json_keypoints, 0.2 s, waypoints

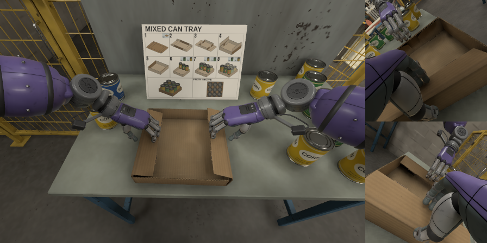R 438 -124 932, 1 28 -96, 2 96 28, 45, tips 15 16 124, 21 77 125, 3 75 127, -12 79 122. L 443 134 907, 0 -9 -100, 2 100 -9, 48, tips 15 -16 124, 21 -78 125, 4 -80 125, -13 -79 121. Base. Head 1 50. Camera 145 1 1351, 64 1 -77, 1 -100 0
{"right": {"points": [436.4, -157.1, 1047.7, 437.0, -155.4, 923.4, 438.2, -92.6, 941.4], "thumb": [14.7, 15.7, 124.4], "index": [20.6, 77.3, 124.9], "middle": [3.3, 74.8, 126.6], "ring": [-12.4, 78.6, 121.6]}, "left": {"points": [442.7, 145.4, 1026.8, 443.6, 167.9, 904.1, 442.4, 100.3, 910.5], "thumb": [15.0, -16.2, 124.0], "index": [21.0, -78.2, 125.3], "middle": [4.1, -80.1, 125.4], "ring": [-12.6, -78.6, 121.5]}, "base": [0.0, 0.0, 0.000], "head": [0.012, 0.873]}

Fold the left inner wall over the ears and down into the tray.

{"right": {"points": [437.8, -158.8, 1042.7, 437.8, -156.0, 918.2, 439.2, -92.3, 937.4], "thumb": [14.6, 16.1, 124.4], "middle": [4.3, 77.4, 125.6], "ring": [-12.4, 78.4, 121.5]}, "left": {"points": [443.0, 146.1, 1023.9, 443.6, 169.6, 901.3, 442.2, 101.6, 907.3], "thumb": [15.0, -15.7, 124.1], "index": [20.8, -78.6, 125.1], "middle": [4.1, -80.9, 126.0], "ring": [-12.6, -78.5, 121.9]}, "base": [0.0, 0.1, 0.000]}
